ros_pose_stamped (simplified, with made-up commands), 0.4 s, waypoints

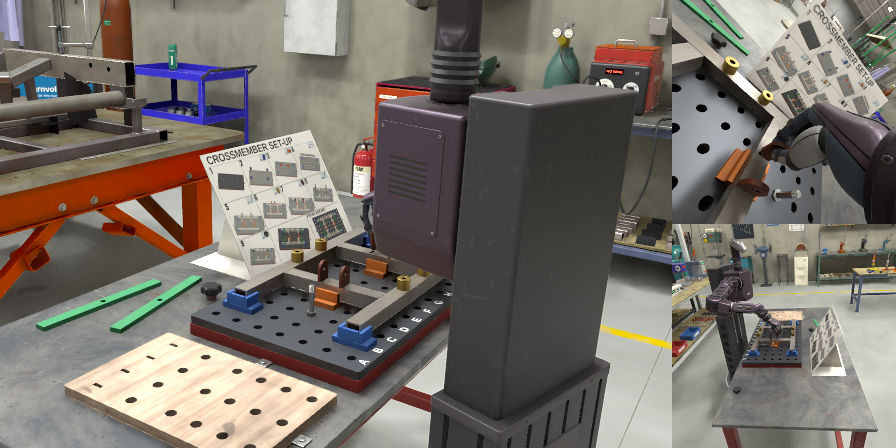R 452 -284 109, 5 -2 -100, 97 24 5, 2, tips 12 32 104, 20 45 105, 5 46 105, -9 36 47, -18 35 42. Base. Camera -555 768 588, 70 -65 -31, -67 -74 3
pose: {position: {x: 0.4520, y: -0.2842, z: 0.1093}, orientation: {x: 0.615, y: 0.788, z: 0.007, w: 0.028}}
gripper: {position: 0.0015}
thumb: {thumb_x: 0.0124, thumb_y: 0.0316, thumb_z: 0.1040}
index: {index_x: 0.0198, index_y: 0.0455, index_z: 0.1053}
middle: {middle_x: 0.0053, middle_y: 0.0460, middle_z: 0.1047}
ring: {ring_x: -0.0086, ring_y: 0.0356, ring_z: 0.0466}
little: {little_x: -0.0184, little_y: 0.0350, little_z: 0.0424}
base: {forward: 0.0000, left: 0.0000, turn_left: 0.000}

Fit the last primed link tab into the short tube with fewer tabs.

pose: {position: {x: 0.4558, y: -0.2833, z: 0.1071}, orientation: {x: 0.623, y: 0.782, z: 0.013, w: 0.020}}
gripper: {position: 0.0000}
thumb: {thumb_x: 0.0137, thumb_y: 0.0425, thumb_z: 0.1002}
index: {index_x: 0.0187, index_y: 0.0397, index_z: 0.1027}
middle: {middle_x: 0.0046, middle_y: 0.0410, middle_z: 0.1025}
ring: {ring_x: -0.0088, ring_y: 0.0354, ring_z: 0.0467}
little: {little_x: -0.0181, little_y: 0.0350, little_z: 0.0424}
